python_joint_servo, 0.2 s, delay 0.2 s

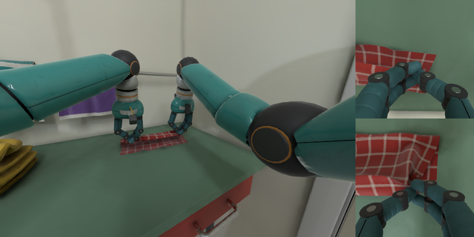R joints 66 3 9 64 1 -100 91, 653 -142 923, 33 4 -94, 15 -99 0, 0, tips 0 -6 145, 12 3 147, -12 2 146. L joints 73 9 -27 61 25 -99 -40, 621 41 920, 30 6 -95, -21 98 -1, 0, tips 0 4 145, 12 1 146, -12 -2 147. Torso joints 482. Base. Head -14 14. Camera 199 -23 1088, 94 -24 -24, -24 -97 0
right.servo_j([1.153, 0.057, 0.158, 1.114, 0.021, -1.739, 1.595])
right.gripper.move(0.000)
right.move_thumb(0.000, -0.006, 0.145)
right.move_index(0.012, 0.003, 0.147)
right.move_middle(-0.012, 0.002, 0.146)
left.servo_j([1.267, 0.157, -0.465, 1.059, 0.431, -1.733, -0.699])
left.gripper.move(0.000)
left.move_thumb(0.000, 0.004, 0.145)
left.move_index(0.012, 0.001, 0.146)
left.move_middle(-0.012, -0.002, 0.147)
torso.move(0.482)
base.move(0.000, 0.000, 0.000)
head.move(-0.245, 0.244)

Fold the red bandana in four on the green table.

right.servo_j([1.106, 0.049, 0.151, 1.231, 0.022, -1.658, 1.576])
right.move_thumb(0.000, 0.015, 0.133)
right.move_index(0.012, -0.015, 0.137)
right.move_middle(-0.012, -0.012, 0.138)
left.servo_j([1.243, 0.190, -0.511, 1.171, 0.354, -1.690, -0.674])
left.move_thumb(0.000, -0.018, 0.132)
left.move_index(0.012, 0.017, 0.137)
left.move_middle(-0.012, 0.016, 0.137)
